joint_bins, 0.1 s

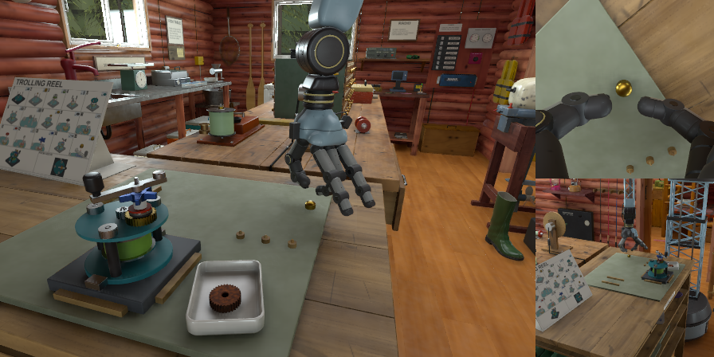R joints 37 74 13 98 -59 15 -114, 602 -269 956, 0 0 -100, -74 67 0, 27, tips 0 -26 157, 30 124 157, 0 24 160, -30 124 157. Torso joints 936. Camera 551 377 1223, 21 -91 -35, -97 -23 1

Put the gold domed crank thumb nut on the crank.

128 130 128 126 128 128 128 46 128 128 128 128 128 128 128 128 128 128 128 128 128
